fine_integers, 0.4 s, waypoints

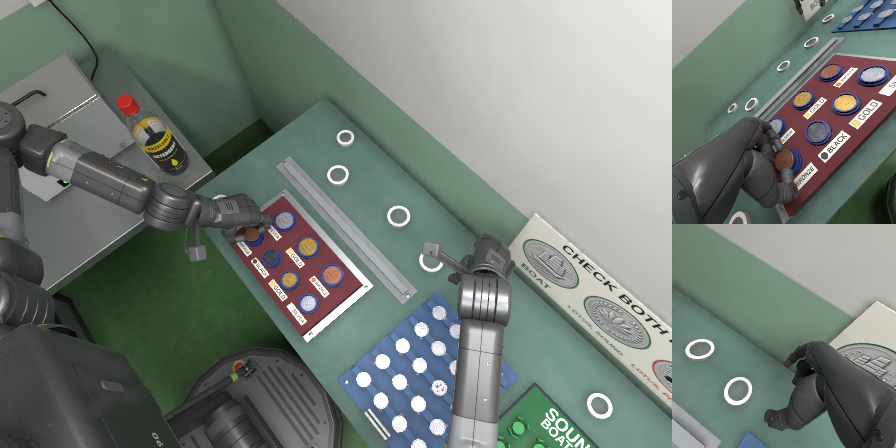R 644 -113 82, -4 24 -97, 99 16 0, 48, tips 15 4 124, 15 90 124, 6 43 74, -10 40 66, -21 39 59. L 367 245 23, -2 -7 -100, -96 27 0, 16, tips 17 -25 106, 18 -67 108, 6 -44 67, -10 -42 59, -22 -41 54. Base. Camera 337 -203 911, 19 35 -92, 76 -64 -9
64447,-11260,8169,-19082,-22457,-2355,4761,1526,403,12397,1508,8988,12420,601,4339,7431,-980,4013,6565,-2147,3893,5943,36692,24493,2258,18633,-24588,610,1572,1725,-2455,10618,1769,-6654,10806,647,-4401,6666,-1013,-4153,5895,-2171,-4114,5352,0,0,0

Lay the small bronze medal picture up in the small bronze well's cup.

64458,-11320,8170,-19076,-22457,-2359,4680,1518,395,12348,1512,8983,12423,603,4343,7369,-981,4007,6568,-2122,3889,5937,36745,24475,1814,18645,-24583,636,1266,1697,-2601,10514,1756,-6310,10651,644,-4400,6711,-1026,-4176,5876,-2100,-4063,5396,12,7,-1
